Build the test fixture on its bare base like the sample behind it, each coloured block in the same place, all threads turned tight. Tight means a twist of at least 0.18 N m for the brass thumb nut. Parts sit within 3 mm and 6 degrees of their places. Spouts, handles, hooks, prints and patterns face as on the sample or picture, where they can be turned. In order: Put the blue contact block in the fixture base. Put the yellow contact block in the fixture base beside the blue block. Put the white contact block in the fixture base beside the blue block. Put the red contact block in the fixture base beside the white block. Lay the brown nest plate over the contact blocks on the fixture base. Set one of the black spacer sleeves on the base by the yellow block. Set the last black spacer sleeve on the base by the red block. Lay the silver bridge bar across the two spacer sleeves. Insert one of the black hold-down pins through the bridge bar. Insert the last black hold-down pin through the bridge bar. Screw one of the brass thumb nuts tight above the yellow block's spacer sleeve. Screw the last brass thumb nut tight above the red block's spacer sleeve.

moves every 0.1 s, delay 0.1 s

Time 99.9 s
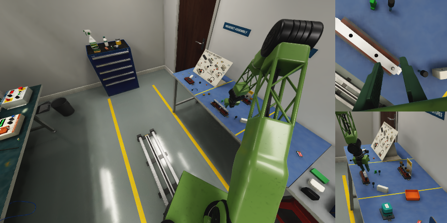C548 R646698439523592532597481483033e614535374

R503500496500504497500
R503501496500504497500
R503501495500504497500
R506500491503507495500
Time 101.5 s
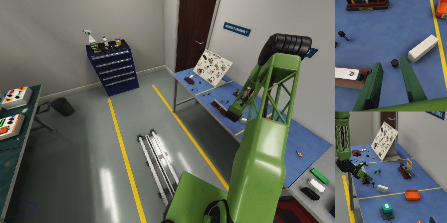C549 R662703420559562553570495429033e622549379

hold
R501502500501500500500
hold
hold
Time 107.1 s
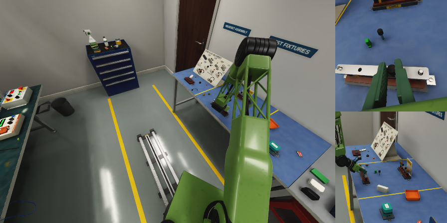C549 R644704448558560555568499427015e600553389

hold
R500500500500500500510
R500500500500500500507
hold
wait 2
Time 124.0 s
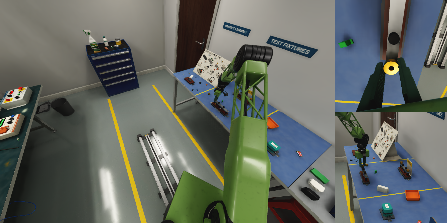C548 R626706471500600500428500431025e604562392

R500500502500542500500
R500500502500542500500
R500500502500542500500
R500500502500542500500
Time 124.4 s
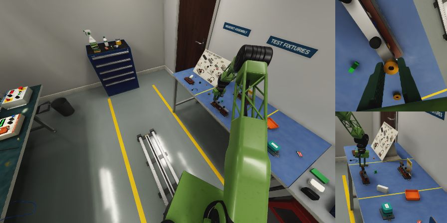C548 R626706471500600500401500486025e604562392

R500500502500542500500
R500500502500542500500
R500500502500542500500
R500500502500542500500
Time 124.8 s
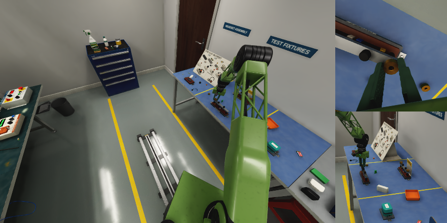C548 R626706471500600500411500546025e604562392

R500500502500542500500
R500500502500542500500
R500500502500542500500
R500500502500542500500
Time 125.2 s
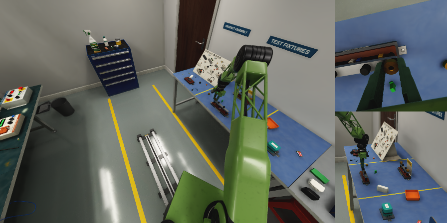C548 R626706471500600500454500589025e604562392

R500500502500542500500
R500500501500542500500
R500500501500542500500
R500500501500542500500
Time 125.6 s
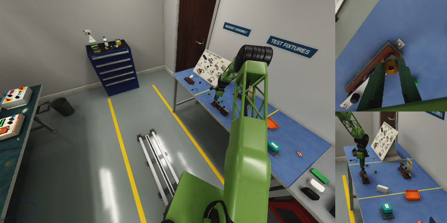C549 R626706471499600500514500599025e604562392

R500500501500542500500
R500500501500542500500
R500500501499542500500
R500500501499542500500
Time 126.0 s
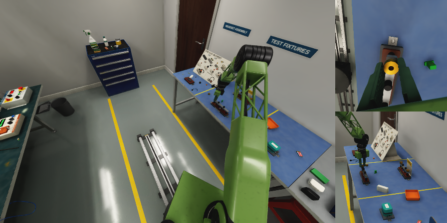C548 R626706471500600500569500572025e604562392

R500500501500542500500
R500500501500542500500
R500500501500542500500
R500500501500534500500
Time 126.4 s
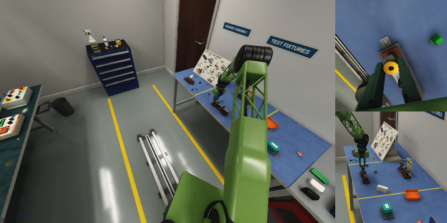C549 R626706471500600500598500519025e604562392

R500500501500518500500
hold
hold
R500500500
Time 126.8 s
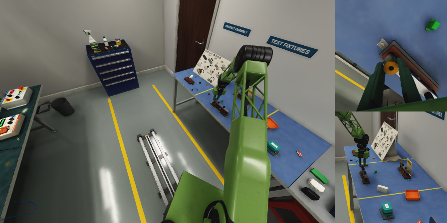C549 R626706471500600500600500495025e604562392

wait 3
R500500501500483500510
R500500501500466500509
R500500500500459500500
R500500500500458500500
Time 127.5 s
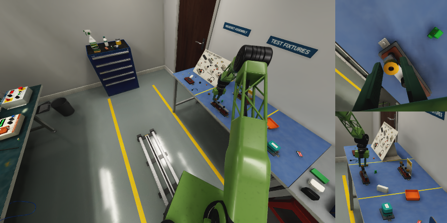C549 R626706471500600500598500520035e604562392

R500500500500458500500
R500500500500459500500
R500500500500459500500
R500500500500459500500
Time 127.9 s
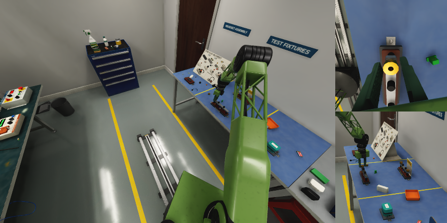C549 R626706471500600500568500573034e604562392

R500500500500459501500
R500500500500458501500
R500500500501458500500
R500500500501459500500
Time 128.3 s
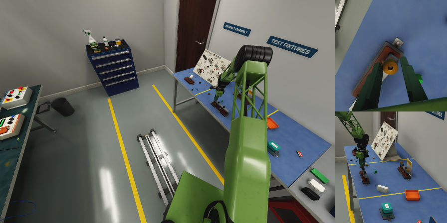C549 R626706471499600500513501599034e604562392

R500499500500459500500
R500500500500459500500
R500501500500459500500
R500500500500459500500
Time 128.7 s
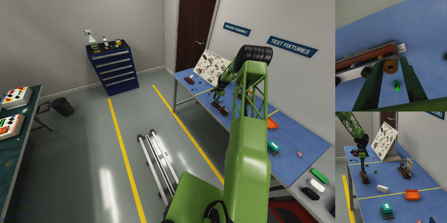C549 R626706471500600500453500588034e604562392

R500500500500458500500
R500500500500458500500
R500500500500459500500
R500500500500459500500
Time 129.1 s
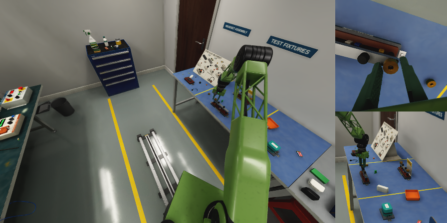C549 R626706471500600500410500544034e604562392

R500500500500459500500
R500500500500459500500
R500500500500459500500
R500500500500458500500
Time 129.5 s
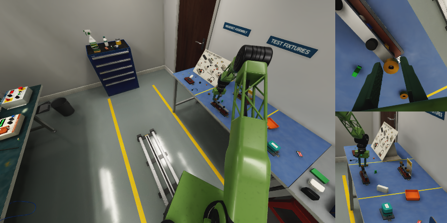C549 R626706471500600500401500485034e604562392

R500500500500458500500
R500500500500459500500
R500500500500459500500
R500500500500459500500
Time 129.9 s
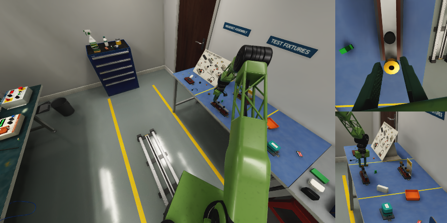C549 R626706471500600500428500430034e604562392

R500500500500459500500
R500500500500459501500
R500500500500458501500
R500500500501458500500
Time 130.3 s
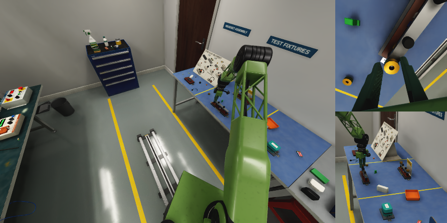C549 R626706471500600499482499402034e604562392

R500500500501459500500
R500499500500459500500
R500500500500459500500
R500500500500459500500
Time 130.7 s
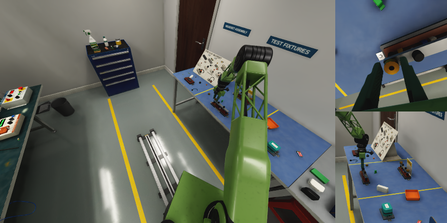C549 R626706471500600500543500410034e604562392

R500500500500459500500
R500501500500466500500
R500500500500482500500
hold
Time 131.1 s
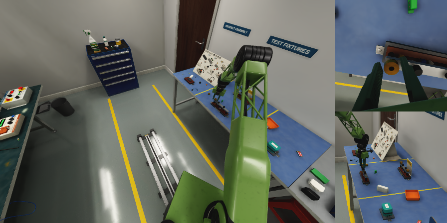C549 R626706471500600500585500447034e604562392

hold
hold
R500500500500502500488
R500500500500506500500
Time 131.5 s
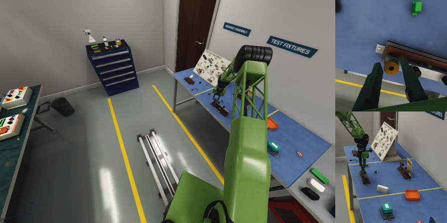C549 R626706471500600499587500451034e604562392

R500500500500519500500
R500500500500533500500
R500500500500540500500
R500500500500541500500
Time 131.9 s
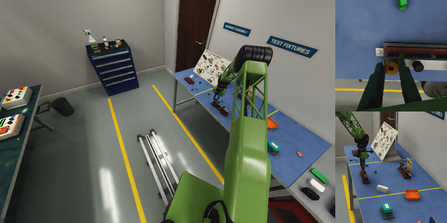C549 R626706471500600500565500424025e604562392

R499500501500541500500
R499500501500541500500
R499500501500541500500
R500500501500541500500
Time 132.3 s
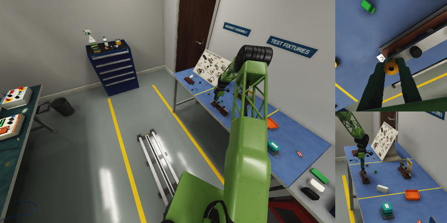C548 R626706471500600500510500400025e604562392

R500500501500542500500
R499500501500542500500
R499500501499541500500
R499500502499541500500
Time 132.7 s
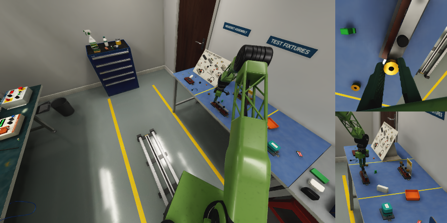C548 R626706471500600500450500414025e604562392

R499500502500541500500
R499500502500541500500
R500500502500542500500
R500500502501542500500
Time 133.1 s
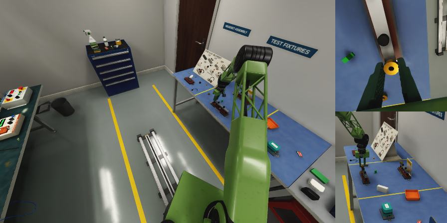C548 R626706471500600499409499458025e604562392

R500500502501541500500
R500500502500541500500
R500500502500542500500
R500500502500542500500
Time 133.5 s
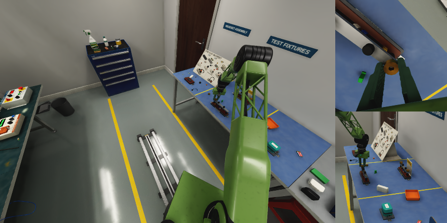C548 R626706471499600499402499519025e604562392

R500500502500541499500
R501500502500541499500
R501500502500541500500
R501500502500541499500
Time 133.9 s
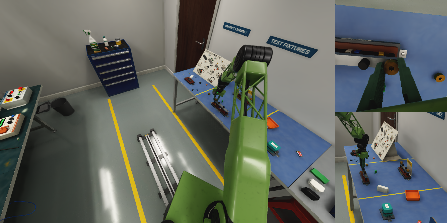C548 R626706471499600500431500572025e604562392

R501500502500541499500
R501500502500542500500
R501500502500542500500
R501500502500541499500
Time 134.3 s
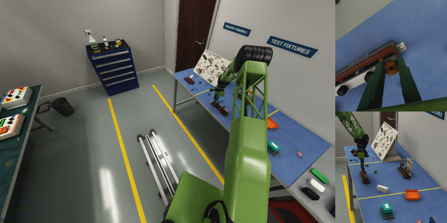C548 R626707471499600500486500599025e604562392

R501500501500541499500
R501500501500541500500
R501500501500541500500
R501500501500542500500
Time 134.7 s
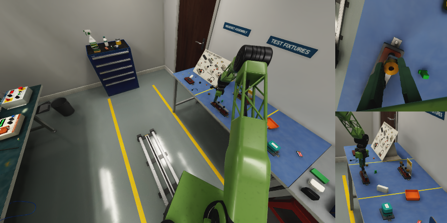C549 R626707471500600500546500589025e604562392

R501500501500542500500
R501500501500541500500
R501500500499541500500
R501500500499541500500
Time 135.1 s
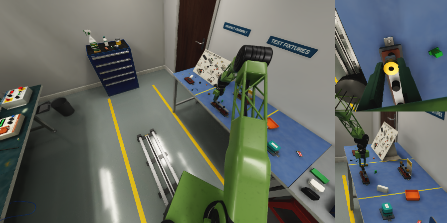C549 R626707471500600500589500546025e604562392

R501500500500541500500
R500500500500532500500
R500500500500516500500
hold
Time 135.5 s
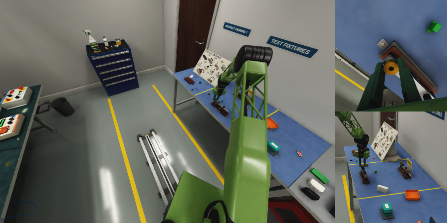C549 R626707471500600500600500496025e604562392

hold
R500500500500483500510
R500500500500465500509
R500500500500459500500
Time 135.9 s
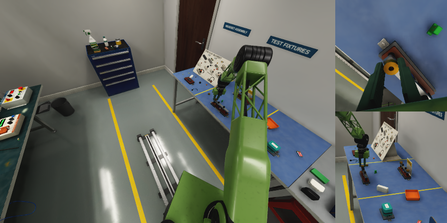C549 R626707471500600500599500512030e604562392

R500500500500459500500
R500500500500458500500
R500500500500458500500
R500500500500459500500
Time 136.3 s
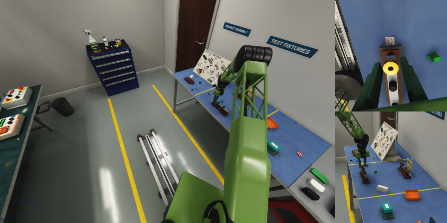C549 R626707471500600500573500568035e604562392

R500500500500459500500
R500500500500459500500
R500500500500459501500
R500500500500459501500
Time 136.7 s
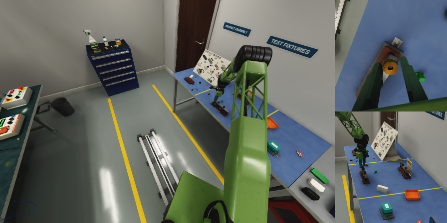C549 R626707471500600500521500598035e604562392

R500500500501458500500
R500500500501458500500
R500500500500459500500
R500500500500459500500
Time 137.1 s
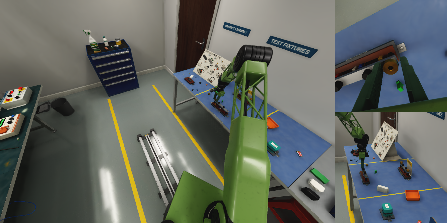C548 R626707471500600500460500592035e604562392

R500500500500459500500
R500499500500459500500
R500500500500459500500
R500500500500458500500
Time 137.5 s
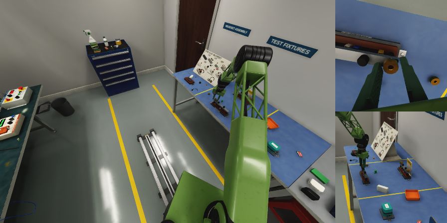C549 R626707471500600500415500552035e604562392

R500500500500458500500
R500501500500459500500
R500500500500459500500
R500500500500459500500
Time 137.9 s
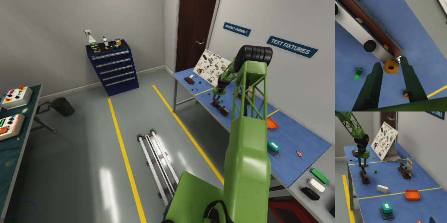C549 R626707471500600500400500492035e604562392

R500500500500459500500
R500500500500459500500
R500500500500458500500
R500500500500458500500
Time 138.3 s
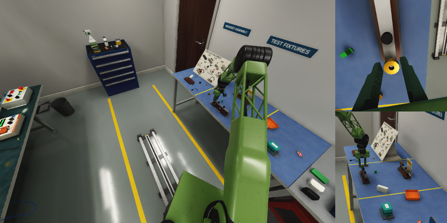C549 R626707471500600500423500436035e604562392

R500500500500459500500
R500500500500459500500
R500500500500459501500
R500500500500459501500
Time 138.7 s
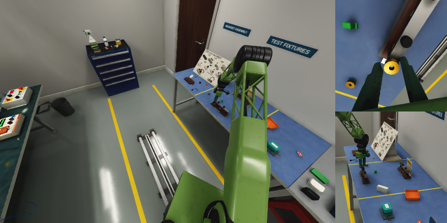C549 R626707471500600499475499403035e604562392

R500500500501459500500
R500500500501458500500
R500500500500458500500
R500500500500459500500
